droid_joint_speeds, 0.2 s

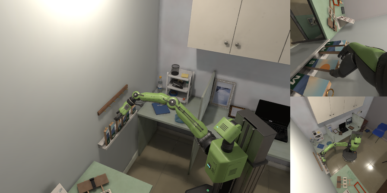R joints -34 123 46 51 63, 572 -635 915, 49 -44 -76, 66 75 -1, 56, tips 25 19 125, 21 90 126, 4 89 125, -10 38 59. Torso joints 396. Base. Camera 833 733 2050, -27 -78 -57, -94 33 1

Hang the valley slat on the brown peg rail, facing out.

[-0.03, -0.02, 0.15, -0.37, -0.11, 0.42, 0.000, 0.000, 0.000, 0.000, 0.000, 0.000, 0.000, 0.000, 0.000, 0.000, 0.000, 0.000, 0.000, 0.000, 0.000, 0.00]
